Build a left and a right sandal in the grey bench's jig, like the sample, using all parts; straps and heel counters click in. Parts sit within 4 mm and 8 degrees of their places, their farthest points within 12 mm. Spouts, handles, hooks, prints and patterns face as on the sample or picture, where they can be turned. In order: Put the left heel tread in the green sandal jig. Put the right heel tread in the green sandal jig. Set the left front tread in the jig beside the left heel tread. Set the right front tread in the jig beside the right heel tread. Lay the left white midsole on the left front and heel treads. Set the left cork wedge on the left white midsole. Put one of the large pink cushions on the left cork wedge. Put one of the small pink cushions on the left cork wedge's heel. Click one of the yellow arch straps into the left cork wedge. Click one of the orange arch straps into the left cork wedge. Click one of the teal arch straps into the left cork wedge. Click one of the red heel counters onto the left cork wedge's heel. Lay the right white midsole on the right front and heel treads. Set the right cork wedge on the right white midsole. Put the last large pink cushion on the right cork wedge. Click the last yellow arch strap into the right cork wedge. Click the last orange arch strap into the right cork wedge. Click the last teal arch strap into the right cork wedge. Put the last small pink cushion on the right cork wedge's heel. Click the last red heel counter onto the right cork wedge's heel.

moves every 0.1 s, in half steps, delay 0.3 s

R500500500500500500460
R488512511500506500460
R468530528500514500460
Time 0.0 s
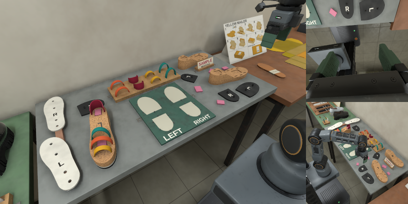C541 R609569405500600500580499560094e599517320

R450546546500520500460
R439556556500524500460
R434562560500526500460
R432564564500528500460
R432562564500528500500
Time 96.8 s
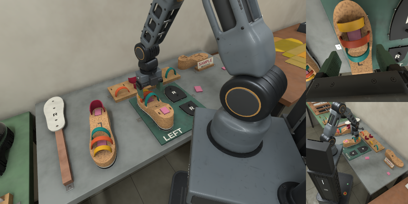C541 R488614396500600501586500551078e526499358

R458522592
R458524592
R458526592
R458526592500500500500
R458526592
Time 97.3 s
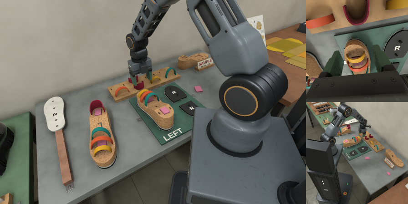C541 R476616422500600500586500551069e517514374

R458524589
R466520576
R472516560
R485510533
hold
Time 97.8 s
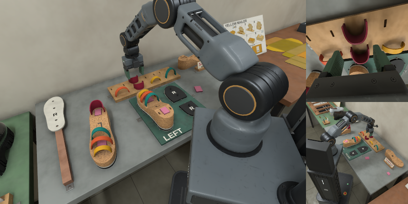C541 R465622444501600499586500551069e512533385

hold
hold
R497522500
R497544500
R500554500
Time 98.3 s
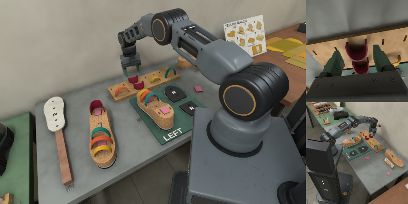C541 R462624452500600500586500551069e510545389

R500548500
R502530499
hold
hold
R500498500498500501474
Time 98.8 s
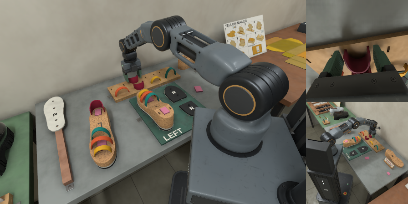C541 R461634452500600500586500551069e509551390

hold
R500500500500500500500
hold
hold
hold
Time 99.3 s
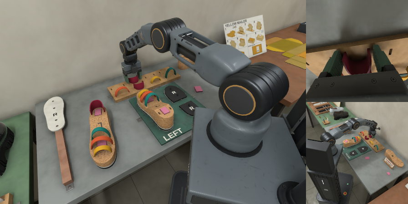C541 R461635452500600499586501551066e509552390

hold
hold
R500478500
R500454500
R500432500
R500428500
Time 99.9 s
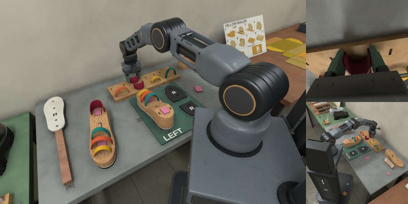C541 R461635452500600500586500551055e509552390

R500436500
R500452500
R500474500
hold
R500500500
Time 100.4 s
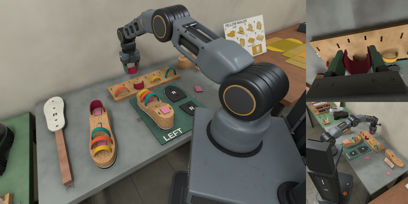C541 R461618452500600500586500551055e510542389

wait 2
B493500503
B482500508
B469500514
B458499519
B448499524
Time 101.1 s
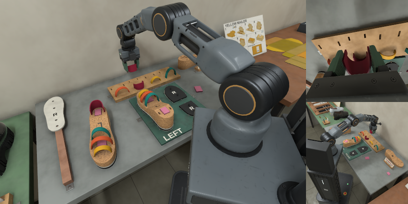C541 R462617452500600500586500551055e511540388

R500498497 B441499526
B436498527
B435498529
B436498528
B440499524
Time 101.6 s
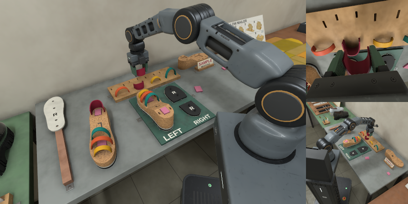C541 R478616437500600500582500558055e535540376

B447499522
R498502501 B456499519
B467499515
R498502501 B479500508
hold
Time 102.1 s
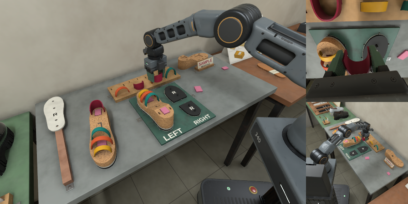C541 R497616423500600500576500565055e557540369

hold
hold
hold
R502496496
R500486476500502500500
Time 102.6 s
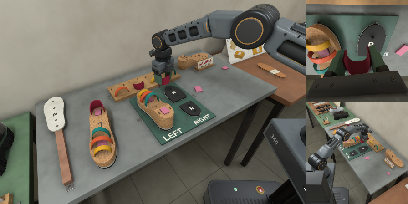C541 R504616419500600500574500567055e565540366

R499472451500504500500
R500460431500506500500
R500454421499508498500
R500462414499508498500
R499474407499508498500
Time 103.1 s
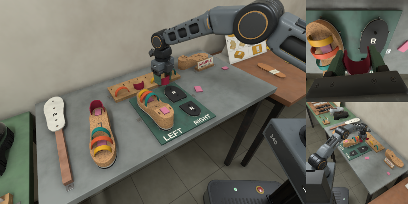C541 R504614414500600500575500566055e565534363

R500496404497510500500
R500514404497510500500
R499524407500510500500
R501526408500512500500
R501522423
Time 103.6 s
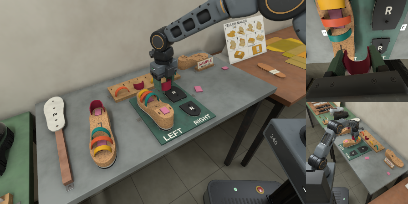C541 R504606390500600499580500560055e568518350

R501516443
R501508470
R499502488
R500500500
hold
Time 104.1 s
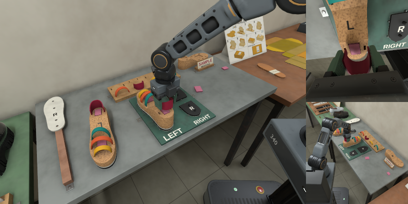C541 R505612369500600499584500554055e567513341

hold
hold
R498510501499506498500
R497520500499510498500
R497526500
R500526500
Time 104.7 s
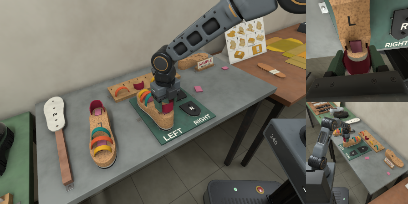C541 R505612367500600499584501554055e567512341

R500532500
R500534500
R500534500
hold
hold
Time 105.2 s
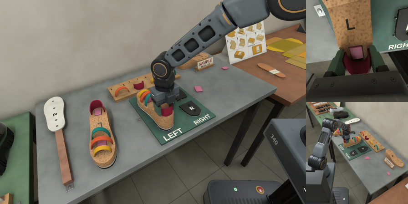C541 R504618367500600499586500550055e565516342

R500518500
R500506500496500498515
R500502500
hold
hold
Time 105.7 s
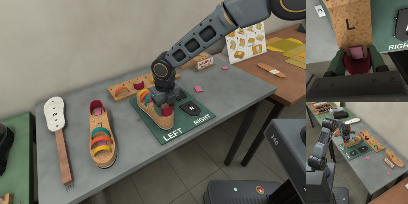C541 R504618367500600499586501550055e565515341

hold
hold
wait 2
R500468500
R500436500
R502426499
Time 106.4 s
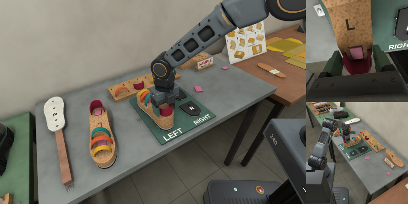C541 R504618367501600497587501550070e565516342

R502436499
R500462500
hold
hold
hold
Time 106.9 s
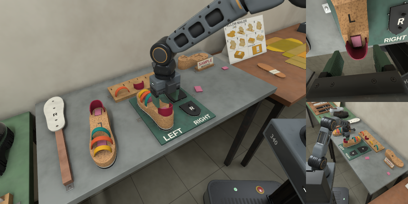C541 R504604367501600497587501550070e570510339

hold
B505500500
B514500500
B525500500
B536500500
B545500500
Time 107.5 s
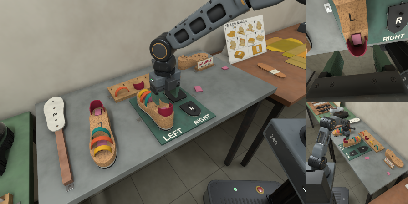C541 R504602367501600497586501550070e570509339

B552500501
B558500501
B564500502
B568500502
B569500503
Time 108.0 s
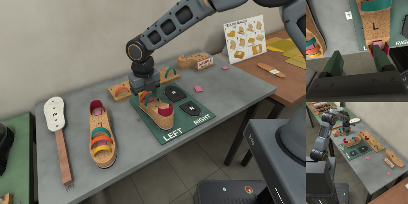C541 R484603367501600497586501551070e550509339

B568500503
B567500503
B565500503
B560500503
B553500502
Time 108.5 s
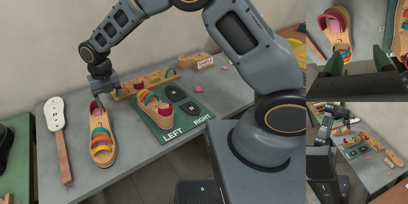C541 R444603367501600497586501551070e507509340

B546500502
B536500502
B527500501
B516500501
hold
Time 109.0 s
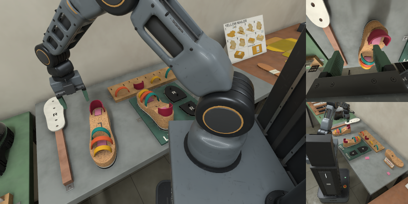C541 R417603367501600497585500552070e484509340

hold
R498502501500500500519 B500500500
R476520508
R452540515
R436558521503502500500
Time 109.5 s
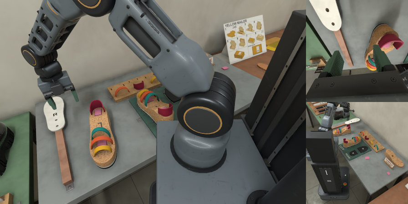C541 R410603366501600497585501552070e476509340

R428564523505504504500
R422570524
R422566524
R432558522
R449546515
